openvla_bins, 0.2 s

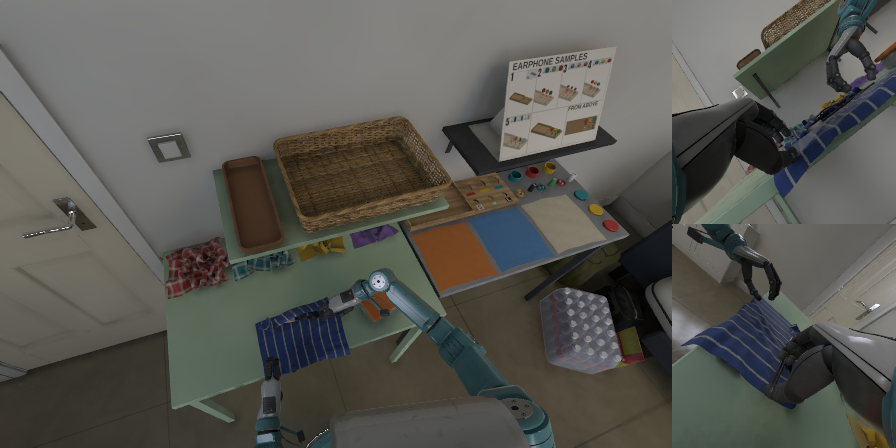R -9 300 1096, -27 60 75, -93 3 -36, 44, tips 15 17 124, 21 76 125, 4 76 125. L -181 437 1001, -9 -28 96, 6 96 28, 22, tips 17 -36 120, 21 -73 125, 4 -74 125. Base. Camera 1095, 6 -58 -81

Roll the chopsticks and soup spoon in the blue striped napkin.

133 124 122 128 128 128 118 128 128 128 128 128 128 128 128 128 128 131 128 130 128 128 142 128 134 128 128 128 128 128 128 128 128 128 128
